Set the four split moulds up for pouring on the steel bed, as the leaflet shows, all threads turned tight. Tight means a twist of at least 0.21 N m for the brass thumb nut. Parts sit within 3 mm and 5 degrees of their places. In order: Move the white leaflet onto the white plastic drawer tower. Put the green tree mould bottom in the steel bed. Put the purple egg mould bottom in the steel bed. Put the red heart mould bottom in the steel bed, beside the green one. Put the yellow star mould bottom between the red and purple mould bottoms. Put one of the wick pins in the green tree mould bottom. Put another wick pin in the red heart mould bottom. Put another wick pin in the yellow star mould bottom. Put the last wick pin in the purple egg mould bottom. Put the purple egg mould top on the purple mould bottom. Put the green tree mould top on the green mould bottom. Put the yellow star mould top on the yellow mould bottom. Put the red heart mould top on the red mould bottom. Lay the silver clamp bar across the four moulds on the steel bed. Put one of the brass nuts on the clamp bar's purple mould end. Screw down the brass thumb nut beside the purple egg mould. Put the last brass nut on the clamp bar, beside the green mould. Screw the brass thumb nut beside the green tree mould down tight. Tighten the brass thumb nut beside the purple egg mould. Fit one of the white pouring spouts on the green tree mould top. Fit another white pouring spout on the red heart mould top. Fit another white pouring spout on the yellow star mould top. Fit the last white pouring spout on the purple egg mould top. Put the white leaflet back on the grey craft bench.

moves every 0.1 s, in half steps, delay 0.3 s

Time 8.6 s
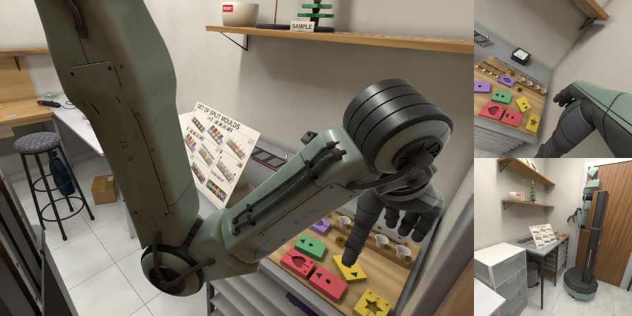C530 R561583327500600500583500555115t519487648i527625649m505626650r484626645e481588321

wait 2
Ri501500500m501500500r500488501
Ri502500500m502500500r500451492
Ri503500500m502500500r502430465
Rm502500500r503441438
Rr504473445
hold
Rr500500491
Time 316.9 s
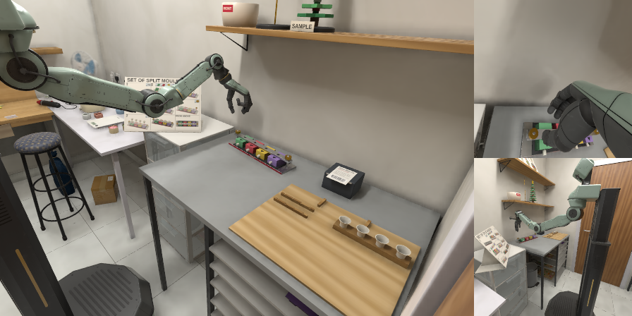C530 R506607564500600500598500519035t519529648i531583650m508583650r487548579e417583502

R501538497501442502500
R501538497503442501500
R500538496502442499500
R500536496502442499500
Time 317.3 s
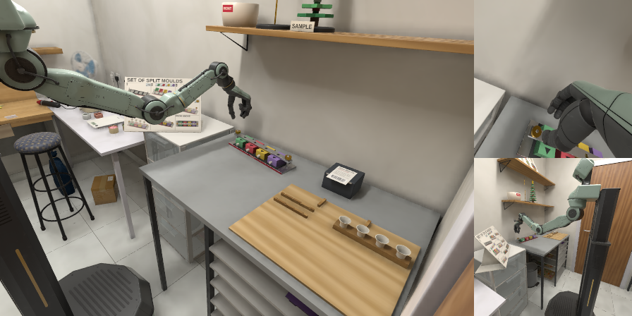C530 R506614564500600499583501555035t519529648i531583650m508583650r487548579e419587496

R501534497503448501500
R503530497503456501500
R501522497501470502500
R501514497500486500500
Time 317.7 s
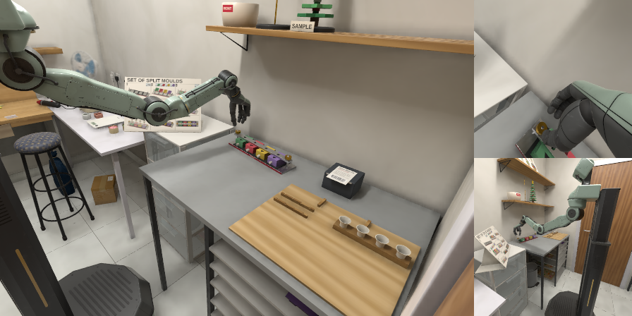C530 R506623563500600499552500585035t519529648i531583650m508583650r487548579e423587491

R500506500502494499500
hold
hold
hold
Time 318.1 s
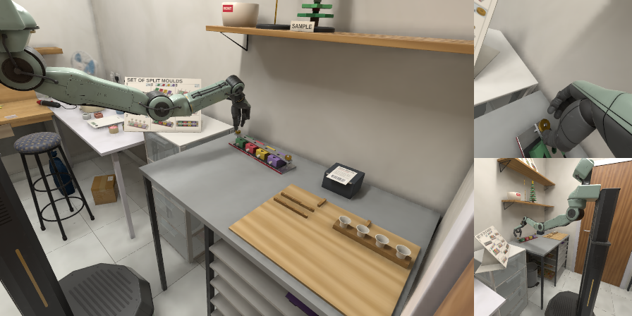C530 R506627563500600500535500594035t519529648i531583650m508583650r487548579e427581489

R498500501
hold
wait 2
R499514503
R499526503
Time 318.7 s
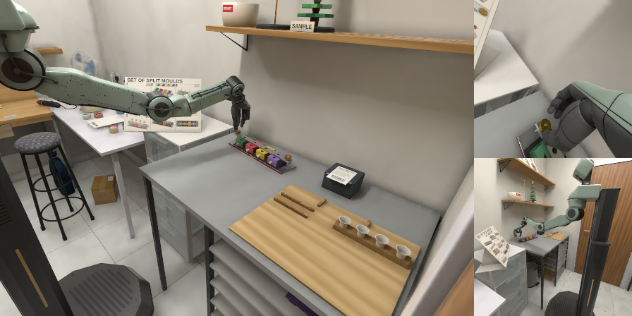C530 R506627563500600500535500594035t519529648i531583650m508583650r487548579e427581489

R499530503
R501524502
R500516500
R500508500
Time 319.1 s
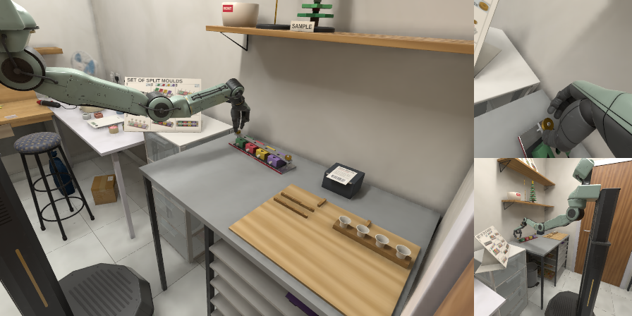C530 R506631563500600500535500594035t519529648i531583650m508583650r487548579e427582489

R500504500
hold
hold
hold
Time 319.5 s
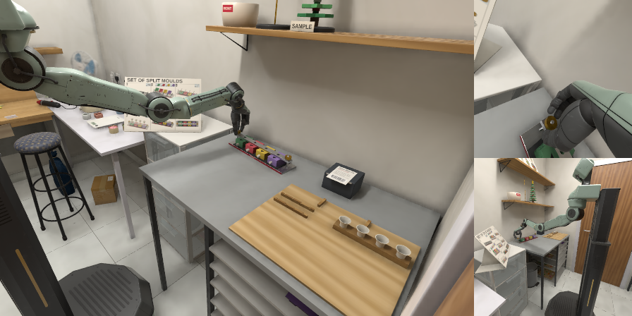C530 R506634563500600500535500594035t519529648i531583650m508583650r487548579e427582489

Rt500503500i500498500m500497500
R502498499498502501500t500504500i500496500m500495500
R502500499498504501500t500504500m500495500
R500500500500506500500t500504500i500496500m500495500
R497500499500514500500i500496500m500495500
R500498500500528500500t500503500i500496500m500495500
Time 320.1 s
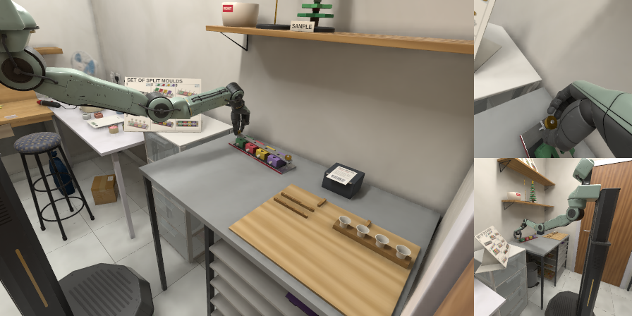C530 R506634563500600500535500594031t519531648i531582650m508581650r487548579e427582489

R498500501500544500500t500499500i500496500m500500499
R498500501500556500500t501504499i500499500m500497499
R498502501499560498500t502515496i499495498m500493497r500501498
R501500497499562498500t503525492i498490496m499487495r500500496
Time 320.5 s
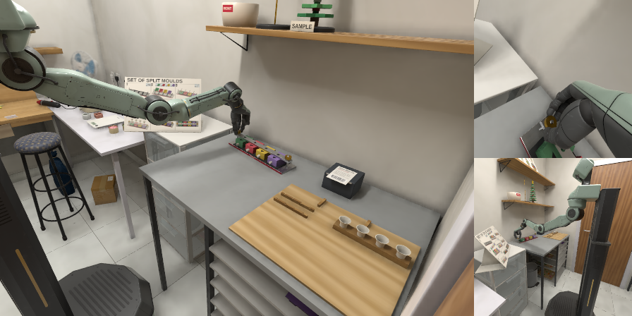C530 R506634563500600500546500589023t519534649i531577650m508576650r487548579e424586489

R499500498499562498500t503527491i498489496m499486494
R502500499497562499500m499485494r500500497
R502500499498562501500r500500497
R502500499498562501500r500500497
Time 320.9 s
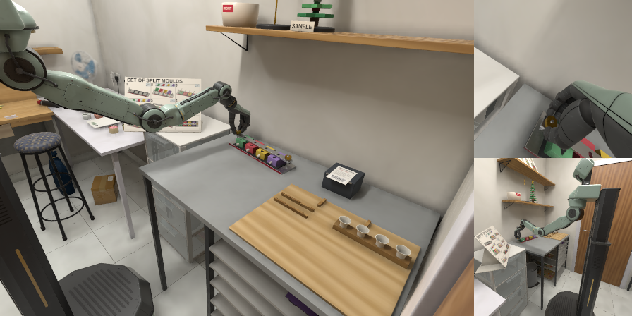C530 R506634563500600500580500560021t519536648i530575649m508576650r487549577e417595492

R502500499497562499500r500500497
R499500498497558499500r500501497
R499498498499544498500
R501498497500528500500r500501497
